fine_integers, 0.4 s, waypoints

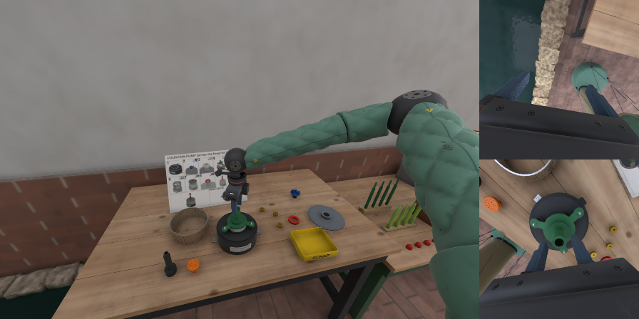R 663 -119 173, 0 0 -100, 86 -50 0, 46. L 387 578 342, 0 0 -100, 0 -100 0, 110. Base. Camera 148 -15 641, 88 -19 -44, -21 -98 0
66287,-11909,17296,27228,15624,51,4569,38650,57809,34205,-31406,-3,28,11000,0,0,0

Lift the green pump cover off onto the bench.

66314,-11904,13114,27239,15676,52,4569,38700,57786,34202,-31395,-4,13,11000,1,-3,-4
